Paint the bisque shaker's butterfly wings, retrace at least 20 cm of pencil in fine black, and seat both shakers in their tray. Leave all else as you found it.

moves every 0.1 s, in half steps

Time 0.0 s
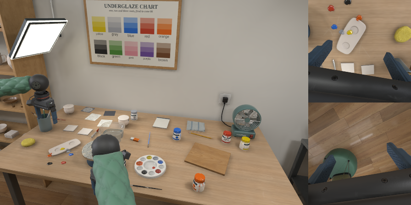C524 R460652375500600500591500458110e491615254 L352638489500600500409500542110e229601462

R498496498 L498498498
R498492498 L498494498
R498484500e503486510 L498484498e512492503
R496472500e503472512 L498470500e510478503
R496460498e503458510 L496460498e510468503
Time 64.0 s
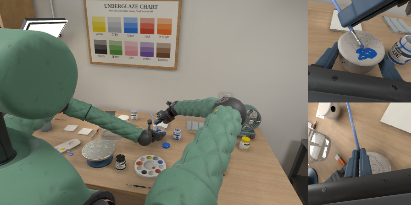C524 R500667538439571536577541549004e562578403 L508680532541534585590500456077e373603476

R476496503
R486498501
R494500498
R500500498
R502500498
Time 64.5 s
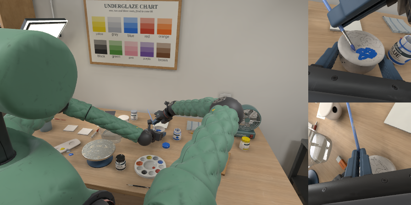C524 R497668539439571536577541549004e560578405 L508680532541534585590500456077e373603476

R504500500
R506498502
R508498502
R508498502
R510498499
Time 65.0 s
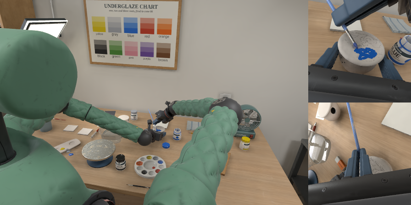C524 R499668540439571536577541549004e559580405 L508680532541534585590500456077e373603476

R510496499
hold
R502490498
R500480498
R500468498
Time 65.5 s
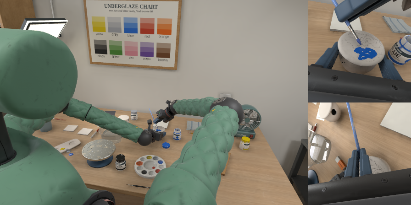C524 R500666540439571536577541549004e560579405 L508680532541534585590500456077e373603476

R500458496
R500452496
R500468496
hold
R502496498
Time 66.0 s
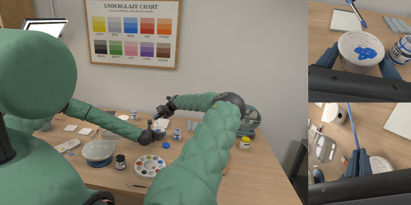C524 R500659540439571536577541549004e560574404 L508680532541534585590500456077e373603476

hold
R502494498
R500484496502500498500
R500470496504494496500
R498438492513478489500
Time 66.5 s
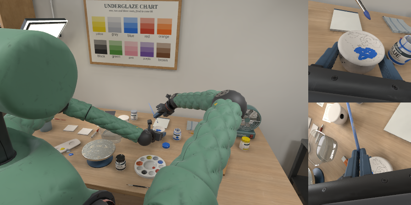C524 R500655540440572535576538553004e560571403 L508680532541534585590500456077e373603476

R497410488525460481500
R495392484535444472500
R495392480540432466500
R493412480542428466500
R493436480540426468500
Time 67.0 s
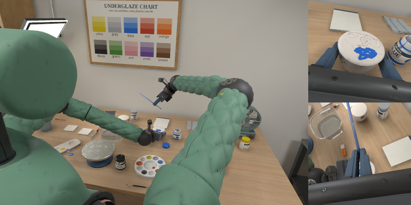C524 R498630536442577527536495593004e562560400 L508680532541534585590500456077e373603476

R495454480542424468500e483506513
R495470482543424470500
R493488482541424470500 L498498498
R495504480541422470500 L500494498500500500527
R495510480539422474500
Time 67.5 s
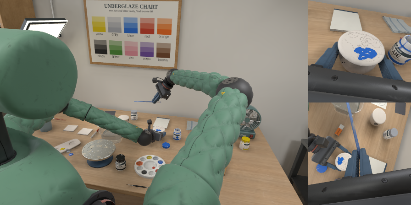C524 R497627532449584518461459582004e561559400 L508680533541534585590500456084e373603476

R495510480539420474500 L500494498
R495508482539422474500
R495510482539420474500
R495512480535418476500
R495510482533420478500e483528517 L500496498
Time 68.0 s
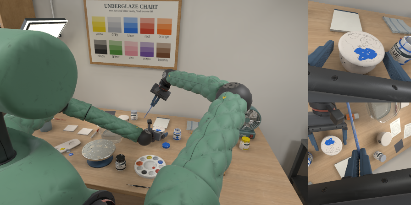C524 R495630528457590513412456515004e562564401 L508680533541534585590500456104e373603476

R497510482535416476500 L500490494
R497510482533416476500 L497480490
R495512480531416476500 L493462480
R495510482529418479500 L487448473e492472502
R497508484529416479500e487524513 L484440465e486468503
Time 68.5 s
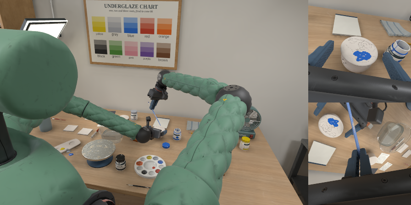C524 R494634524468594511425482437004e562566401 L506671528541534585590500456104e370598476

R497508482527414479500e487522513 L480442455
R497508484527414477500e487518513 L471458435
R495512484525414477500 L460476416
R495510484523414477500 L453490402
R495512484521412477500 L451494394
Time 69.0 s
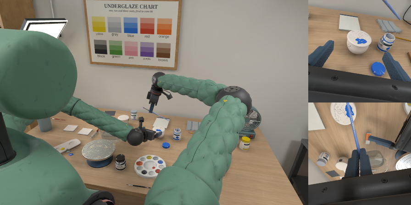C524 R493637520480597512495511401004e563567401 L495664507541534585590500456104e359594475

R497516484521414475500 L453496394e472512495
R499524484519414475500 L455498398e478506497
R499540484517414475500e491526510 L462498412
R497558484515414473500e489534513 L469500431
R497576486515416473500e489538513 L482498461
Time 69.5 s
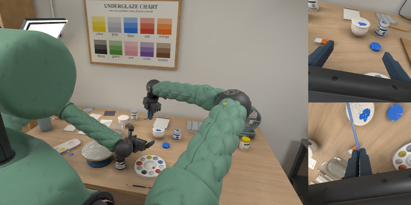C524 R492649517492598517571517432004e563570401 L485664485541534585590500456104e353595474

R495590486513418473500
R497602488511424475500
R495614486509430476500
R497608488507444480500
R498594492505460486500
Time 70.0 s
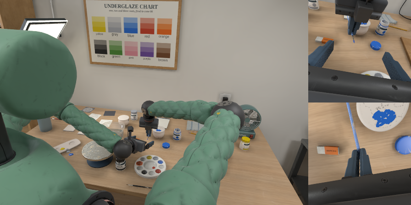C524 R491678514501597522599502489004e561582404 L485664485541534585590500456104e352595474

R500568496504480492500
R502548496502494498500
R502528496
R502516496500500500500
hold
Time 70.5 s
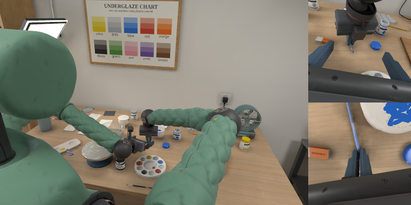C524 R491689514502597523600500495004e560589405 L485664485541534585590500456104e352595474

R500498498500500500520
hold
hold
hold
hold
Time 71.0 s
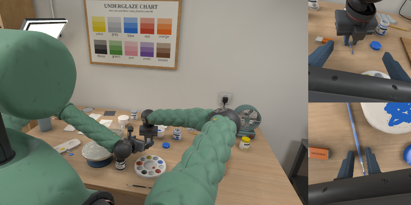C524 R491689514501597523600500495024e560589405 L485664485541534585590500456104e352595474

hold
hold
hold
hold
hold
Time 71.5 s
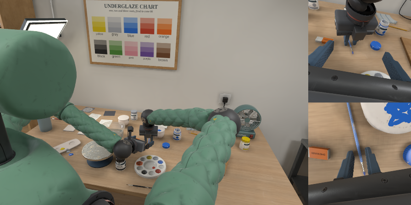C524 R491689514501597523600500495024e560589405 L485664485541534585590500456104e352595474

L502500498
hold
hold
hold
R500488494 L500498498492492502462
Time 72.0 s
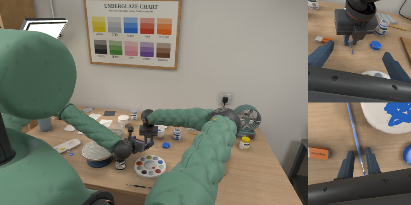C524 R491689514501597523600500495024e560589405 L485664485540534585590500457104e353596474

R500474492 L500502502484480505500
R501450490 L502506506468460508500
R505430490498504500540 L504510508454442508500
R512410501492510502540e490462504 L506510504446432507500
R519396517486516503540 L506512500444426503500
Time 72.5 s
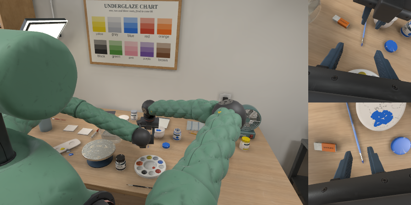C524 R493672514502598520599500490044e562580403 L485667487499567575600497504066e366599476

R523388529482522503540 L506510500448424495500e560544501
R528386537478528503526 L510508499451420486500e550548497
R536392546478534505500 L514506499457418480500e546526498
R543404554480540507500 L518506497463418478500e536514498
R555434561482548507500 L522504499473420477500e530500500
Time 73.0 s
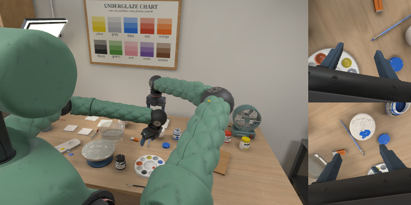C524 R502645527499600500591500459080e551571408 L489670487473592528569499572066e378606476

R565458565486556507500 L524504501479420475500e522514499
R575480560490564506500 L524502505487420477500
R583492550494570506500 L522502507491422478500
R589502528494576508500 L524502507495420482500
R596500501493580514500 L526502509499416486500e516534493
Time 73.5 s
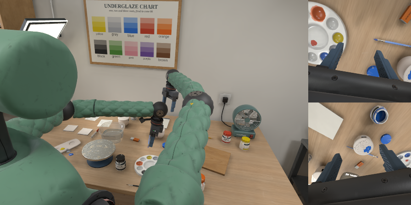C524 R523641540488599494548500412080e537578415 L495671490482598500500500600066e380613475

R599502477491580528500 L528500509501410488500
R590500457492574542500 L529500511504410492500
R576510450495562552500 L527502511504412494500
R558526451499550558500 L525500511502416496500e522528493
R544542454505542558500 L521500513500420498500e524520495
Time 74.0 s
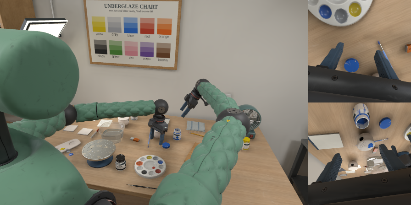C524 R544645530446584507490501401080e565588401 L503672493492599491426500568066e382619473

R540560454509538560500 L521502513500416500500e528520495
R536578456513534559500 L525502513500412502500e530524492
R532596462517530557500 L527500513498408500500e530524492
R530600466519526551500 L527500515500406500500
R523588473516520541500 L525502519502404500500
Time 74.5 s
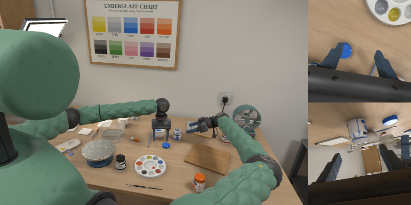C524 R554669520418546535461500408080e588620377 L510673498501599487401500489066e386624472

R515564479514516531500 L525504517502408500500
R505536488509510518500 L523500519504406502500e530518492
R500510494 L523500519506406504500e534510494
L521500519508406506500e540508494
L519502519508410510500e548508494
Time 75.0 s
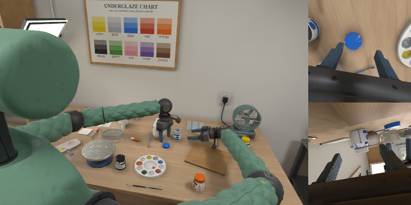C524 R556675518416534542456500410080e588632370 L516674503505600496444499417066e391627471

L517500515507422512500e552504493
L513500511504438510500
L504498506504468504500
R496496498500500500500 L500498500502490502500
hold
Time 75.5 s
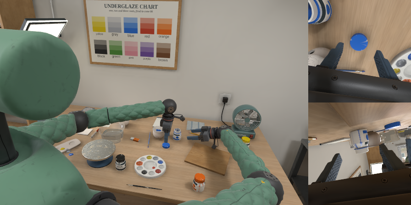C524 R556675519416534542456500410080e588632371 L519675505500600500479500402066e397627470

hold
hold
hold
L496496500
L494496500
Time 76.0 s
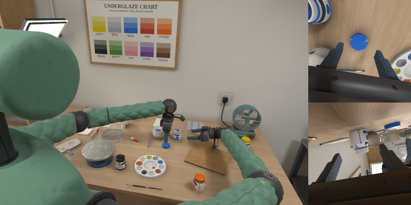C524 R556675519416534542456500410080e588632371 L519675506499600500478500402066e397627470

hold
hold
hold
L498502498
L498512500
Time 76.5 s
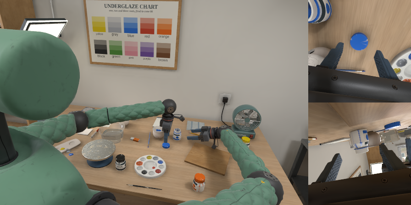C524 R556675519416534542456500410080e588632371 L518676506499600500478500402066e397628470

L496530500
L496544498
L496546498
L498538500
L498526500
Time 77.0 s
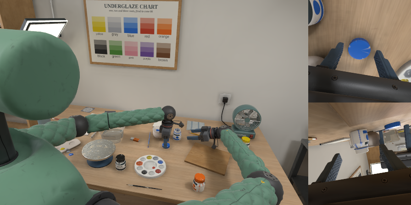C524 R556675519416534542456500410080e588632371 L518687506499600500478500402066e397633468

L496516498
L496504498
hold
hold
L498496500500500498460
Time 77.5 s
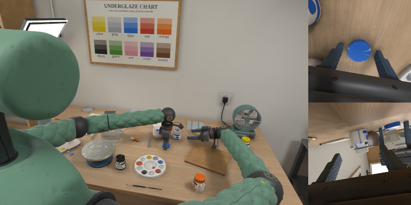C524 R556675519416534542456500410080e588632371 L518689506500600500478500402066e397634468

L498496500500500498460e514498499
L498498498500500500460
L498496498500500500460
L498498498500500500490
L498496500500500500490
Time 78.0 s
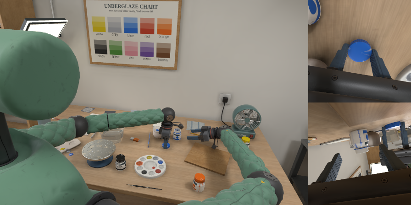C524 R556675519416534542456500410080e588632371 L518689506500600500478500402046e396633468

L498496498500500500490
hold
L498498498
hold
hold
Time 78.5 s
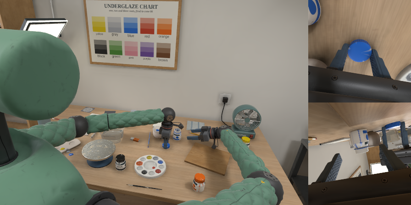C524 R556675519416534542456500410080e588632371 L518689506500600500478500402046e397633468

hold
hold
R492498502
R482502507
R465510514 L498492500
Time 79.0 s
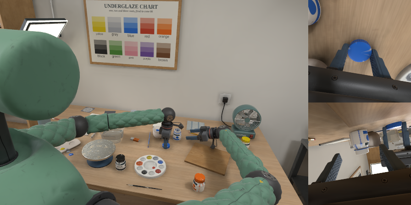C524 R553676520416534542456500410080e587633372 L518689506500600500478500402046e397633468

R451516520 L498486500
R445518525e448512551 L498466500
R443518525500500500500e446510551 L500446502
R447516523 L511424511500506500500
R455514518 L525414527500512500500
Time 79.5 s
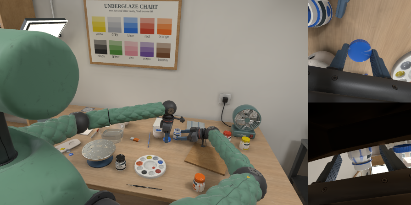C524 R539682527416534541456500410080e580635378 L520676508500600500475500403046e398629470

R471508513 L544418548500520500500
R480504507500500500460 L561434561502528500500e602442495
R492500502500500500460 L568468569502530500500e615448484
R498496498500500500460 L563500567502530500500
R498494498500500500460 L544518548502522498500
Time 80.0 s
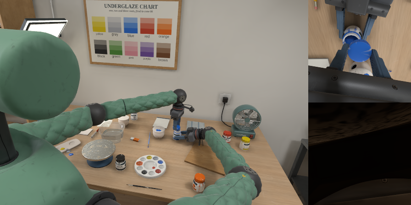C524 R536684528415534541456500410052e577636381 L536667525499600499452499412046e420615468

R498494498500500500490 L521522525502512498500
R496494498500500498490 L504520510
R496494498500500498490 L498514502
L498508498
L500504498
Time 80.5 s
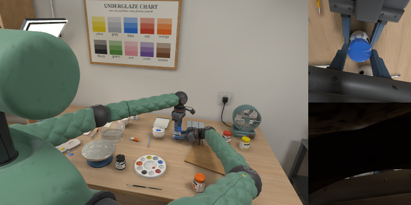C524 R536683528416535541456500410052e577636381 L538672527500600500449500414046e425616466

L500502498
L498502500
hold
L494500500
L494500498
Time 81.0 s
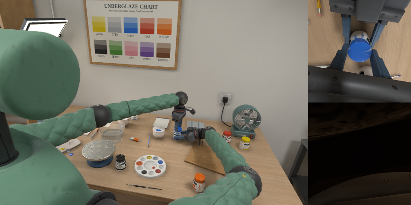C524 R536684528416535541456500410052e577636381 L538672528500600500449500414046e426616466

L496500496
L498500494
L498500494
L500500494
hold
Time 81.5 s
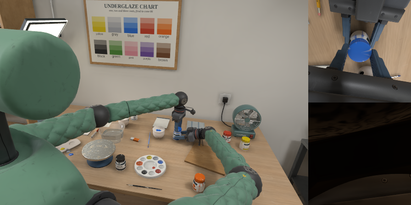C524 R536684528416535541456500410052e577636381 L538672527500600500449500414046e426616466

L502500496
L500500498
L498500500
hold
L496502498
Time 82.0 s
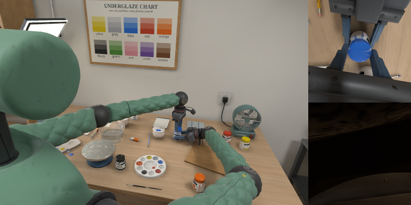C524 R536684528416535541456500410052e577636381 L538672528500600500449500414046e426616466

hold
L496502496
hold
hold
hold
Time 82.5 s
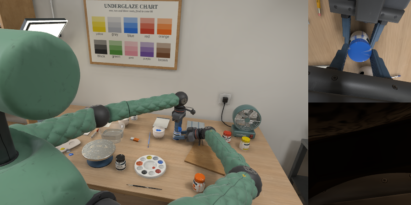C524 R536684528416535541456500410052e577636381 L538672527500600500449500414046e426616466

hold
hold
R496494498
hold
hold
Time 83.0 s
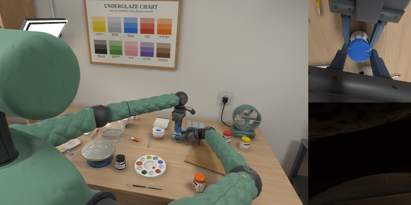C524 R536684528416535541456500410052e577636381 L538672527500600500449500414046e426616466

L498502500
L500500502
L498500502
L494500498
L492500496
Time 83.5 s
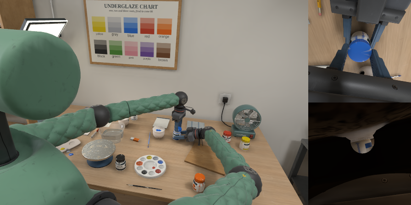C524 R536684528416535541456500410052e577636381 L538672528500600500449500414046e426616466

L492500494
L496500492
L500500492
L502500494
L504500496
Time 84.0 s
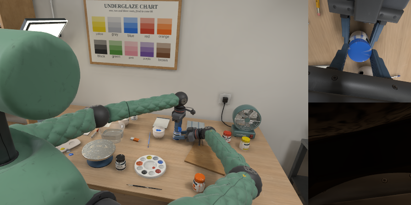C524 R536684528416535541456500410052e577636381 L538672527500600500449500414046e425617466

L502500498
L502500502
L498500504
L496500502
L494502498
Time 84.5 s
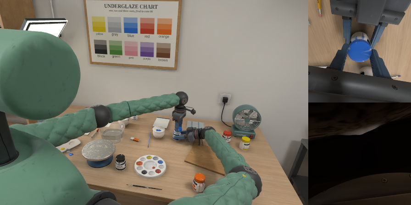C524 R536684528416535541456500410052e577636381 L539672528500600500449500414046e427616466

L494502496
L494502496
R500494498500500502500
hold
hold
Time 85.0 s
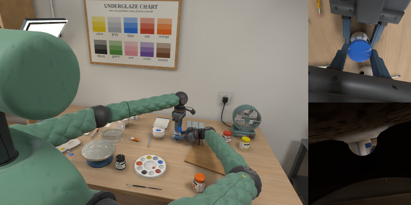C524 R536684528416534541456500410052e577636381 L538672527500600500449500414046e426617466

L496504498
hold
L496502496
L496502498
L496502500
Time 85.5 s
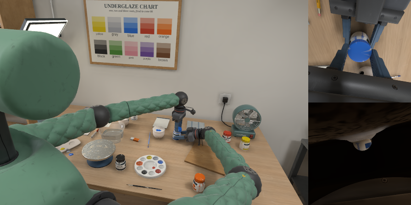C524 R536684528416534541456500410052e577636381 L538672527500600500449500414046e426617466

hold
L498502498
hold
L498502496
L496502494
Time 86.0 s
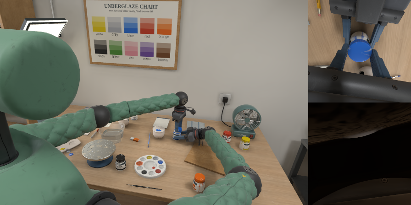C524 R536684528416534541456500410052e577636381 L538672527500600500449500414046e426617466

L494502496
hold
L494502498
L492502500
L494502500
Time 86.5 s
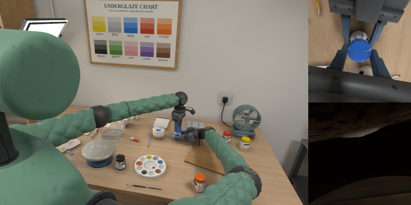C524 R536684528416534541456500410052e577636381 L538672527500600500449500414046e426617466

L496502502
L498502502
L500502502
L502502500
hold
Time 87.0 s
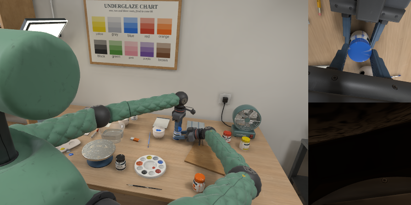C524 R536684529416534541456500410052e577636381 L538672528499600500449499414046e427617466

L502502498
hold
L502500496
L502500494
hold
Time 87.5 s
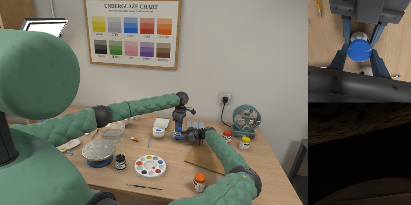C524 R536684528416534541456500410052e577636381 L539672527500600500449500414046e427617465

hold
L496502494
L494502494
L492502496
L492502496
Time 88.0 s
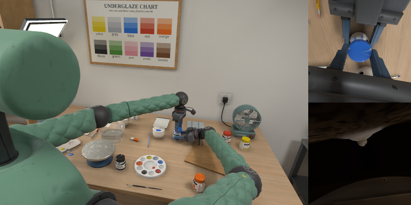C524 R536684528416534541456500410052e577636381 L538672527500600500449500414046e426617466

hold
L494502496
L494502498
L494502500
L494502500
